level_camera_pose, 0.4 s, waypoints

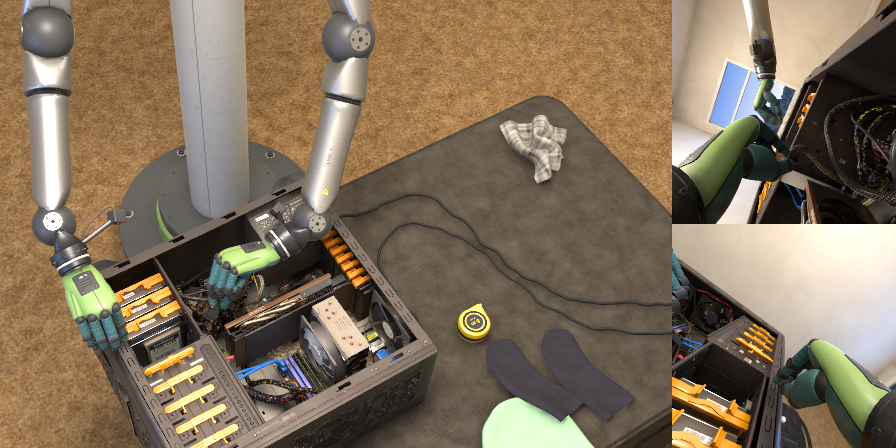R -290 1532 820, 25 90 -37, 47 -44 -76, 0, tips 11 46 120, 22 48 125, 3 54 126, -13 51 122, -27 53 110. L -125 1562 915, -35 72 -61, 86 51 11, 0, tips 15 -37 126, 16 -57 126, 6 -43 74, -10 -40 66, -22 -39 60. Camera 2211, 4 82 57, 100 -5 0
R427883455525590463547456424000t500500500i500500500m500500500r500500500l500500500 L469890479465572439586551511000t500500500i500500500m500500500r500500500l500500500

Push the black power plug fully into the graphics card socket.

Ri501499500m500497499 Lt505456475i508541474m500500497r500500497l501500498
